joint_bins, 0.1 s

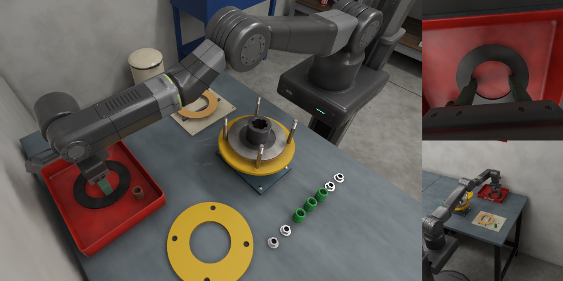R joints 6 84 9 0 87 -6, 831 -144 16, 0 0 -100, 1 -100 0, 61. Torso joints 493. Base. Camera 843 299 581, -41 -49 -77, -76 65 -1

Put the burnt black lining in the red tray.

128 128 128 128 128 128 127 128 128 128 128
